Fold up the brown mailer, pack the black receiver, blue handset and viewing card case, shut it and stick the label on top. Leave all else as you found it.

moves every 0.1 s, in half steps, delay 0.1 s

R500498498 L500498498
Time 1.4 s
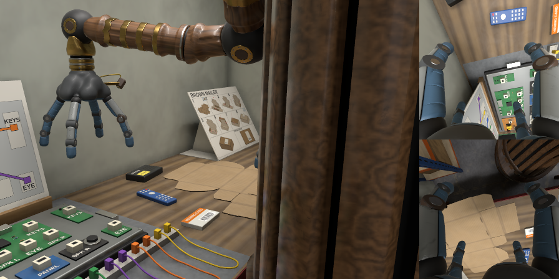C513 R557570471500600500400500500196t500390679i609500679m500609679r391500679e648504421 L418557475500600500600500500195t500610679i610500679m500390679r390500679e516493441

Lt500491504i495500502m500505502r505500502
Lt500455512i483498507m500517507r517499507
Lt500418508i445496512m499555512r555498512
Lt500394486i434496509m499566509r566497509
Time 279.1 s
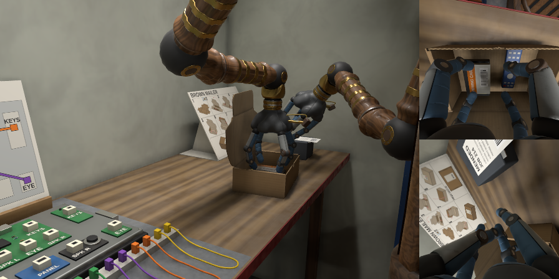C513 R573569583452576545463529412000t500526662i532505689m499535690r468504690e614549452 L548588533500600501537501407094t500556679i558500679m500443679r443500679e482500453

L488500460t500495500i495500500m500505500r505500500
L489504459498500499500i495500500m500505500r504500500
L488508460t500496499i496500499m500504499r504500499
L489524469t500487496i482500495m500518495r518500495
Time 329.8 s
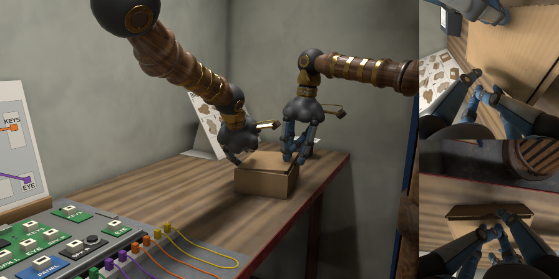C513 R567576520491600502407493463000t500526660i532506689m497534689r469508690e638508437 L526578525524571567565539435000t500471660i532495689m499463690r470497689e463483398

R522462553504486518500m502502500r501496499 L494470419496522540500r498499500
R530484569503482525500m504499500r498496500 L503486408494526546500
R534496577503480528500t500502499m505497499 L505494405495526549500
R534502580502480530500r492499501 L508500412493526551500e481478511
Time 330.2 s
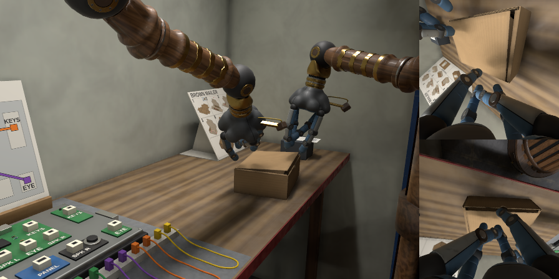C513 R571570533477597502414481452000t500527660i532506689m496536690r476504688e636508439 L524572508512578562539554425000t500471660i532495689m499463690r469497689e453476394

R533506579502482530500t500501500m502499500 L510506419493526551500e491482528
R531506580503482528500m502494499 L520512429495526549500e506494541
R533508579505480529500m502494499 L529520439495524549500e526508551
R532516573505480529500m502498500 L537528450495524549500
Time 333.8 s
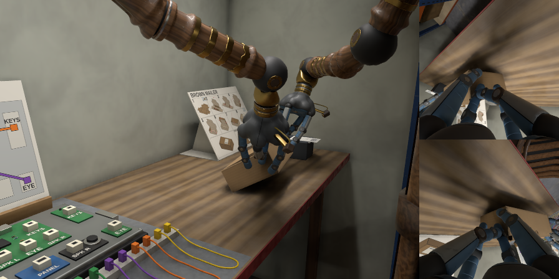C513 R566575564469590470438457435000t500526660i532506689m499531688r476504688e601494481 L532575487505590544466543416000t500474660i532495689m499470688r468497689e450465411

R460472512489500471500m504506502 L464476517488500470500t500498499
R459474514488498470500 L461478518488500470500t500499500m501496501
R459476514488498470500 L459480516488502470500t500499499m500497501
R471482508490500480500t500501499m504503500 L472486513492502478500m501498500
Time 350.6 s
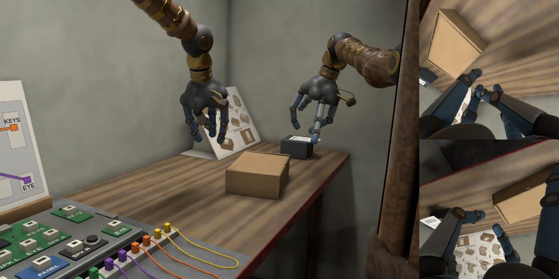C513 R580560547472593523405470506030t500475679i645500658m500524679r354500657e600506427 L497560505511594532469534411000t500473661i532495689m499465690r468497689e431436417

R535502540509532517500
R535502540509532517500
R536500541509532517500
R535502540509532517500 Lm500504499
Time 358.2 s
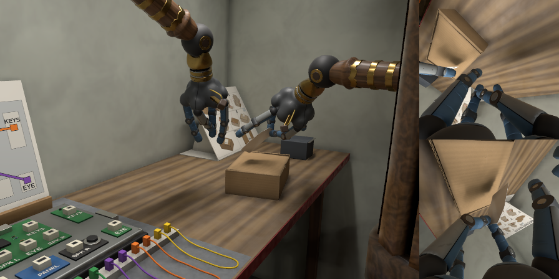C513 R547559523468567567471426560000t500492677i617500677m501507678r377500675e636504395 L497559505511594532469534411000t500473661i532495689m499465690r468497689e431436417

R500498497r497500498
hold
hold
R493510512
R489522524
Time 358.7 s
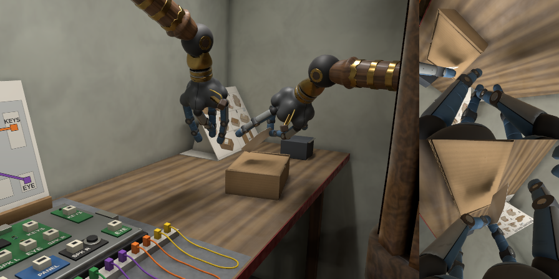C513 R547559523468567567471426560000t500492677i617500677m501507678r373500673e636504395 L497560505511594532469534411000t500473661i532495689m499465690r468497689e431436417

R495530519
R505536504t501516489i500500499m498477483
R512536491t501516490m498478484
R515534484t501513492i499500500m498481487e513498500
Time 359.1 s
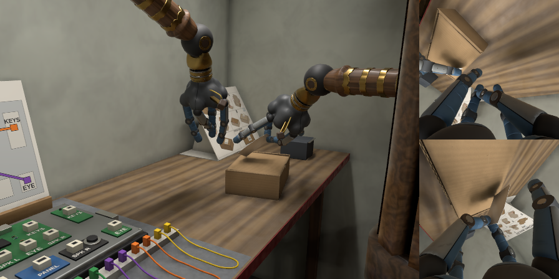C513 R546566527468567567471426560000t500493677i616500677m501506678r373500673e632505398 L497560505511594532469534411000t500473661i532495689m499465690r468497689e431436417

R514532483t501513492
R511532483t501513492
R512532484t501513492
R510530487
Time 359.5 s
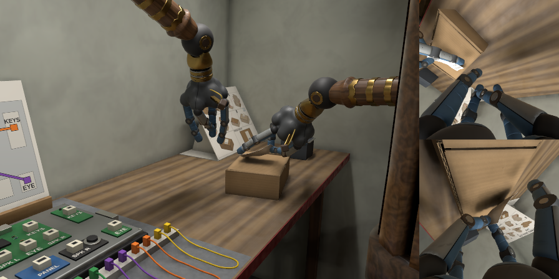C513 R549573524468567567471426560000t500493677i615500677m500507678r373500673e635505396 L497559505511594532469534411000t500473661i532495689m499465690r468497689e431436417

R506516492
R502502494
hold
hold
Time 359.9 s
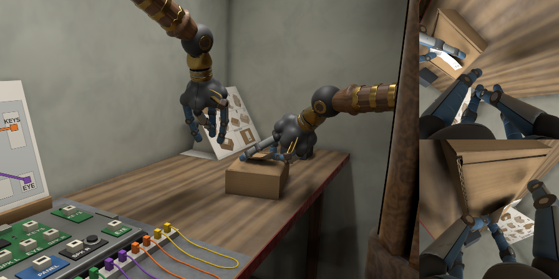C513 R550578522468567567471426560000t500493677i615500677m500507678r373500673e635504395 L497560505511594532469534411000t500473661i532495689m499465690r468497689e431436417

R501500498500494500500 L523502528
R500500500500490500500 L547506560
R503500502500490500500 L557508573e576512559
R504500501500490500500 L556508571e578510556
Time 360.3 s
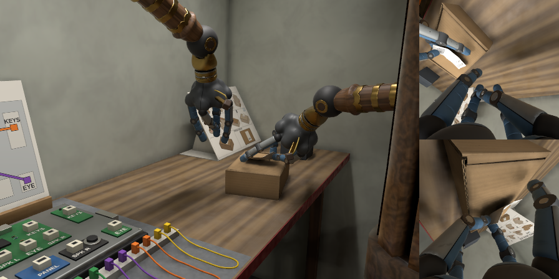C513 R550578522466567566469426559000t500493677i615500677m500507678r374500673e637504396 L502560511511594532469534411000t500473661i532495689m499465690r468497689e438438422

R506498499500490500500 L557508570e582516548
R503498500500492500500 L556512561e585522541
R501498498500490500500 L556528541e582530531
R501498498500490500500 L554542519e574534519
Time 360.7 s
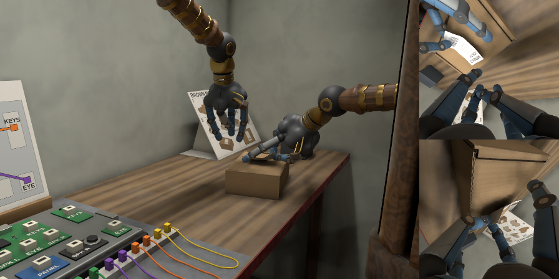C513 R550578523461567563465426557000t500493677i615500677m500507678r374500673e640503398 L515563528511594531469533411000t500473661i532495689m499465690r468497689e456441433

L535528504
hold
L498498496
hold
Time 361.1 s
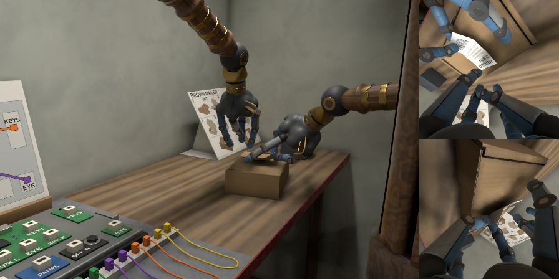C513 R551578523458567561462426556000t500493677i615500677m500507678r374500673e642503400 L522569531511594532469534411000t500473661i532495689m499465690r468497689e465445436

Rt501513492m498481488
hold
hold
L501496496
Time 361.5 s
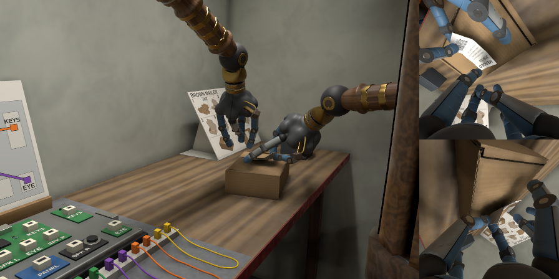C513 R551578523458567561462426556000t500493677i615500677m500507678r374500673e642503400 L522569530511594532469534411000t500473661i532495689m499465690r468497689e465445436

hold
hold
hold
L500518497
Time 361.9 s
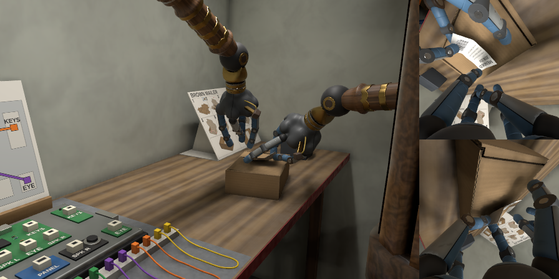C513 R551578523458567561462426556000t500493677i615500677m500507678r374500673e642503400 L522569530511594532469534411000t500473661i532495689m499465690r468497689e465445436

L500536497
R500498497 L501538496
L500530497
L500526497
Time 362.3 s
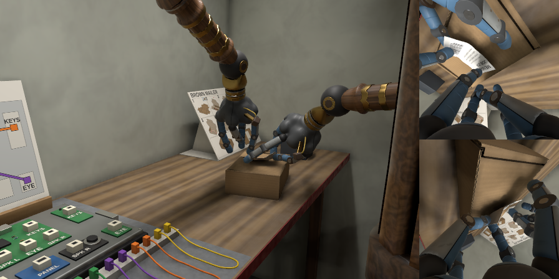C513 R551578523458567561462426556000t500493677i615500677m500507678r374500673e642503400 L522576530511594532469534411000t500473661i532495689m499465690r468497689e469449435

L501526496
L498516496i499501500
Li501505501
hold
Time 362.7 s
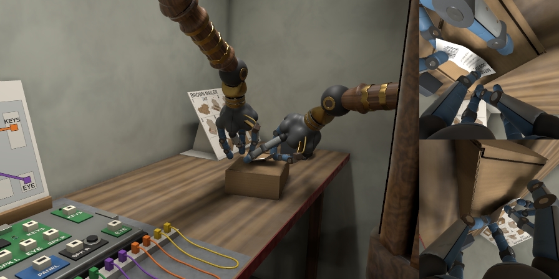C513 R551578523458567561462426556000t500492678i615500677m500507678r374500673e641503400 L523580530512594532469535411000t500473661i530489688m499465690r468497689e472453434

Li501507501
Li503508501
Li503509502
Rt501510494m498486491
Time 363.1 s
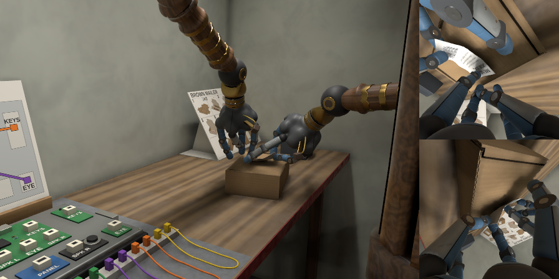C513 R551578523458567561462426556000t500493677i615500677m500507678r374500673e641503400 L522580531513594533469535412000t500473661i530489688m499465690r468497689e471453434

Rt500504498m499495497r499500500 Li504510502
Rt500499500m500501500 Li499511500
Rt500499500m500501500 Li497512499
Rt500498500m500502500r500500501 Li499513500
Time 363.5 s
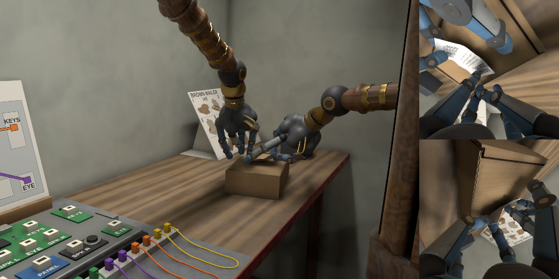C513 R551578523458567561462426556000t500492678i615500677m501508678r374500673e641503400 L522580531513594533469535412000t500473661i529489689m499465690r468497689e471453434

Rt500498500m500502500r502500502 Li506514501
Rt500494500i506500497m500507500r497500498 Li507515501
Rt500487500i516500491m500511500r490500493 Li508516501
Rt500486500i520500488
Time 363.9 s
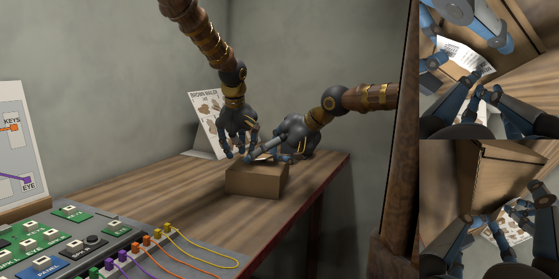C513 R551578523458567561462426556003t500488678i616500677m501511678r374500673e641503400 L523580531513594533469535412000t500473661i530491689m499465690r468497689e471453434

Rt500489500i520500487m499507501r490500493 Li506516502
Rt500494500i515500490r492500494 Li507517502
Li506517502
Rt500500501i505500496r495500495 Li503517501
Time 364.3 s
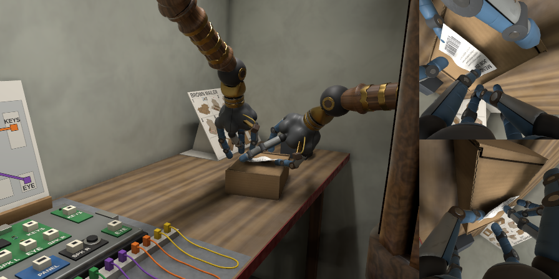C513 R550578523458567561462426556028t500473678i641500662m500520678r361500664e641503400 L522579531513593533470536412000t500473661i533492689m499465690r468497689e471453434

Rt500501501r495500495
Rt500502500 Li504517501
Rt500503500 Li504518501
Rt500503500 Li505518501
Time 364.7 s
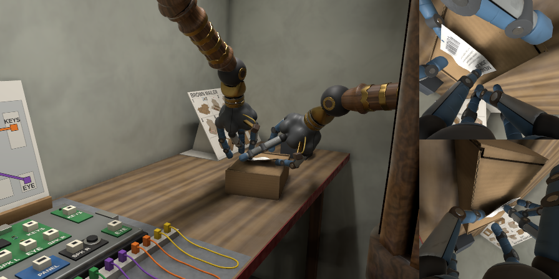C513 R551578523458567561462426556028t500474679i646500658m500521679r356500659e641503400 L522579531513593533470536412000t500473661i532493690m499465690r468497689e471453434

Rt500503500 Li506518501
Rr499500500 Li507518501
Rt500502500
hold
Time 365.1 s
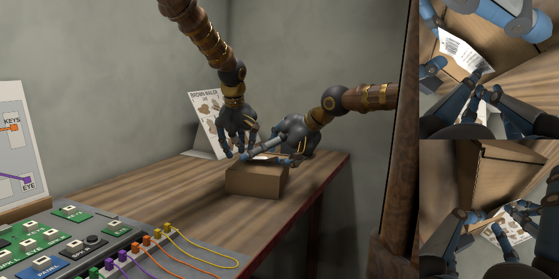C513 R551578523458567561462426556024t500477679i646500658m500521679r354500657e642503400 L522579531513593533470536412000t500473661i531494690m499465690r468497689e471453434

Li507518500
R497498498
Li507518500
R498498499 Li508518500
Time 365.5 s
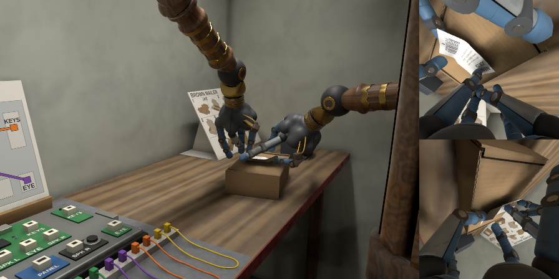C513 R550578523458567561462426556023t500479679i646500658m500521679r354500657e641503400 L522579531513593533470536412000t500473661i530494690m499465690r468497689e471453434

Rt500499500 Li509518500
Li509518500
R500498497 Li510518500
R506496492 Li510518500
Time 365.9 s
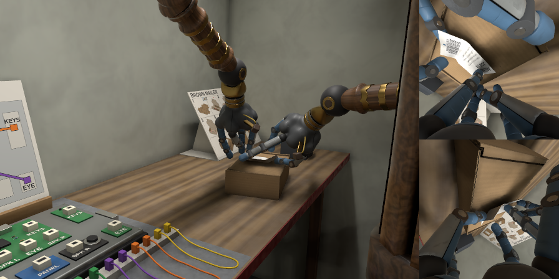C513 R550578523458567561462426556023t500478679i646500658m500521679r354500657e641503400 L523579531513593533470536412000t500473661i530495689m499465690r468497689e471453434

R513494487 Li512518500
R517494485 Li514518500
R524494483 Li515515500
R530488478 Li512512499
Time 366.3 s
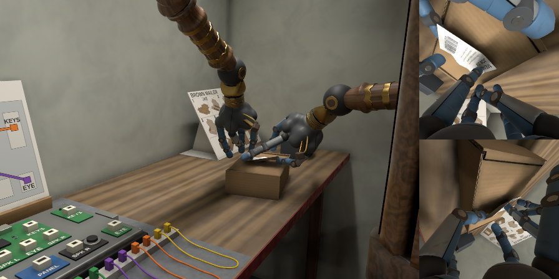C513 R552577521458567561462426555024t500477679i646500658m500521679r354500657e643502399 L522579531513593533470536411000t500473661i536499690m499465690r468497689e471453433

R537482473t500501499 Li504511499
R548476464t500502499 Li497510499
R563470455 Li489509499
R573470448 Li478508498
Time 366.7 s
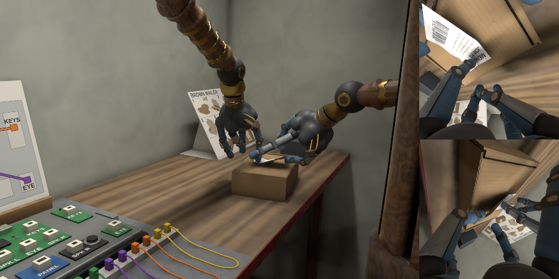C513 R558574516458567561463426555026t500475680i646500658m500521679r354500657e651499394 L523579530515594532470535411000t500473661i562502691m499465690r468497689e471453433

R580472443t500506496 Li466508497
R574476444 Li469506496
R568482449 Li468505495
R543490468e544466479 Li469504496
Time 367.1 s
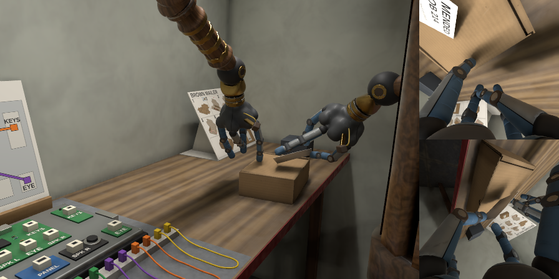C513 R575568504459567561463426556022t500480677i646500658m500521679r354500657e665489383 L524579530516594532470535411000t500473661i558503692m499465690r468497689e471453433

R514498488t500499501 Li469503494
R498500499 Li473503495
Rt500499501 Li476502494
Rt500499501 Li486501496
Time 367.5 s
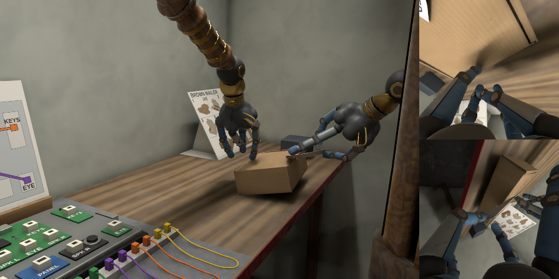C513 R581567500458567561462426556022t500479678i646500658m500521679r354500657e671485380 L522579530515594532470535411000t500473661i530500688m499465690r468497689e471453433

Li499496500
R502496494 Li507494503
Li511495504
Li510497503
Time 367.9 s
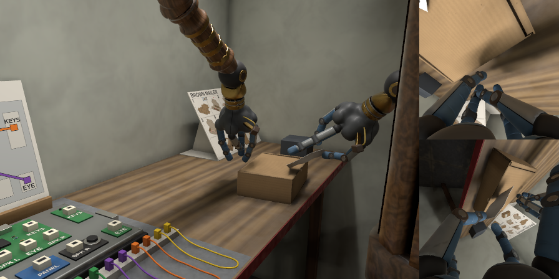C513 R581567501458567561462426556023t500478679i646500658m500521679r354500657e671485380 L522581530512594532469534411000t500473661i522498686m499465690r468497689e472453434

hold
hold
hold
hold
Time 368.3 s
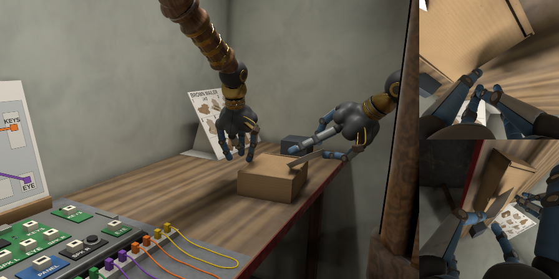C513 R581567501458567561462426556023t500478679i646500658m500521679r354500657e671485380 L522581530511594532469534411000t500473661i531495689m499465690r468497689e472453434

R493470502t500499500 L497482498e494486505
R481444511503504500500 L493466499e484476508
R458454531504508498500 L496460502496502499500e487476507
R433478550507512498500 L504464498491504498500e497482510
